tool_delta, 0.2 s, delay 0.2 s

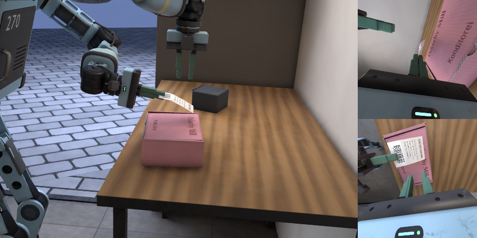R 29 251 1147, -1 100 0, 100 1 1, 22. L -39 328 1199, 98 17 -5, -17 99 1, 0. Base. Camera 480, 2 32 95, 100 -5 0

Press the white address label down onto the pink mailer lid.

R500500500 L554512495500494499501 B500500500
